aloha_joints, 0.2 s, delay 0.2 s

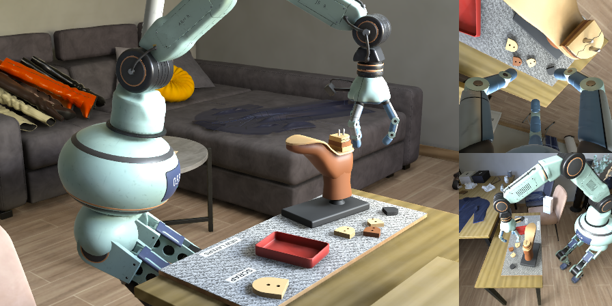R joints 18 32 75 4 62 -75, 544 -175 223, 0 -1 -100, 56 83 0, 70, tips 0 -43 147, 37 21 146, -37 21 147. Torso joints 150. Base. Camera 446 -1724 636, -14 95 -28, 99 14 -1
[0.308, 0.558, 1.307, 0.062, 1.084, -1.305, 0.49, 0.000, -0.043, 0.147, 0.037, 0.021, 0.146, -0.037, 0.021, 0.147, 0.150, 0.000, 0.000, 0.000]

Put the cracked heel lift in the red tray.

[0.208, 0.353, 1.552, 0.043, 1.043, -1.051, 0.49, 0.000, -0.042, 0.147, 0.038, 0.022, 0.146, -0.037, 0.021, 0.147, 0.150, 0.000, 0.000, 0.000]
